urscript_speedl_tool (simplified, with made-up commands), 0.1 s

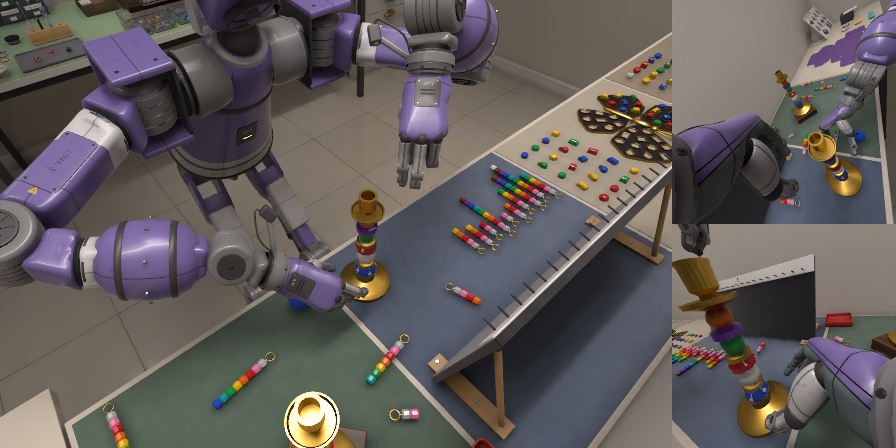R -1 607 420, 47 71 53, 75 0 -66, 41, tips 15 8 125, 15 85 125, 6 43 74, -10 40 66. L 99 402 482, 0 100 0, 13 0 99, 36, tips 15 -22 124, 23 -72 125, 6 -74 125, -10 -40 65. Base. Camera 666, -2 74 68, 100 3 0

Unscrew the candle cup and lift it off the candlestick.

right: speedl(in_tool([0.000, 0.000, 0.000, 0.00, 0.00, 0.00]), a=5)
right: rq_move(143)
right: set_thumb([0.000, 0.000, 0.000])
right: set_index([0.000, 0.000, 0.000])
right: set_middle([0.000, 0.000, 0.000])
right: set_ring([0.000, 0.000, 0.000])
left: speedl(in_tool([0.037, -0.027, 0.010, 0.02, 0.02, 0.72]), a=5)
left: rq_move(143)
left: set_thumb([0.001, -0.010, -0.004])
left: set_index([0.000, 0.000, 0.000])
left: set_middle([0.000, 0.000, 0.000])
left: set_ring([0.000, 0.000, 0.000])
set_base([0.000, 0.000, 0.00])
